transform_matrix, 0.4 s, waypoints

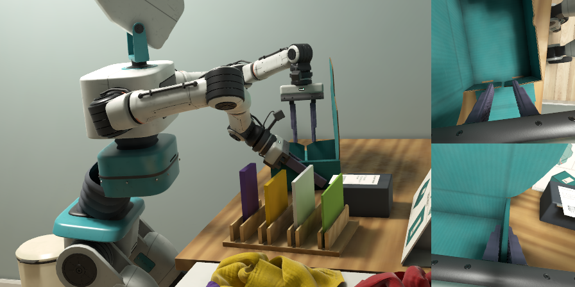R 547 -43 26, 79 2 -62, 2 -100 -2, 13. L 502 219 84, 1 -13 -99, -100 -1 0, 44. Base. Camera 558 -1783 552, -16 96 -23, 99 14 -8
right matrix: 0.617 0.016 0.787 0.547 -0.005 -1.000 0.024 -0.043 0.787 -0.019 -0.617 0.026; gripper: 0.013
left matrix: 0.007 -1.000 0.005 0.502 -0.992 -0.007 -0.127 0.219 0.127 -0.004 -0.992 0.084; gripper: 0.044
base: 0.000 0.000 0.000

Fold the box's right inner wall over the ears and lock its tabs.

right matrix: 0.581 0.007 0.814 0.547 0.001 -1.000 0.009 -0.044 0.814 -0.004 -0.581 0.028; gripper: 0.000
left matrix: 0.011 -1.000 0.002 0.502 -0.993 -0.011 -0.121 0.221 0.121 0.000 -0.993 0.074
